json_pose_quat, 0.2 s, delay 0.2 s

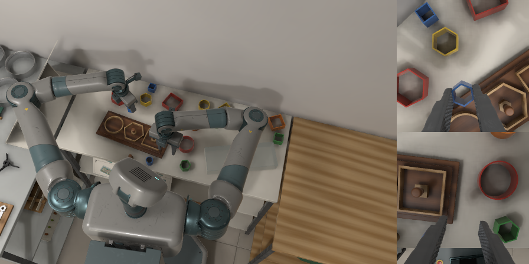R 412 -22 82, 1 1 -100, -25 -97 -1, 52. L 583 172 98, 11 -8 -99, -65 -76 -1, 32. Base. Camera -227 -184 1633, 43 2 -90, 14 -99 4
{"right": {"position": [0.412, -0.022, 0.082], "rotation": [0.003, -0.992, 0.128, -0.002], "gripper": 0.052}, "left": {"position": [0.583, 0.172, 0.098], "rotation": [0.019, 0.937, -0.344, 0.065], "gripper": 0.032}, "base": [0.000, 0.000, 0.000]}

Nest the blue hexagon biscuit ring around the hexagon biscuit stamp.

{"right": {"position": [0.373, -0.102, 0.060], "rotation": [0.002, -0.990, 0.144, 0.003]}, "left": {"position": [0.498, 0.146, 0.096], "rotation": [0.023, 0.929, -0.366, 0.056], "gripper": 0.028}}
